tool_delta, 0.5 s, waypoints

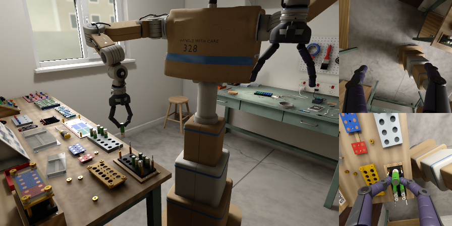R -214 397 872, 0 100 0, 85 0 52, 12, tips 0 -14 145, 0 14 146. L 311 128 583, 0 100 0, -90 0 43, 126, tips 0 75 146, 0 -74 147. Base. Camera 1371, 0 36 93, 100 0 0

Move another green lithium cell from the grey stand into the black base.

R417530514500499475488t500516493i500477489 L500498500500500500500 B500500500
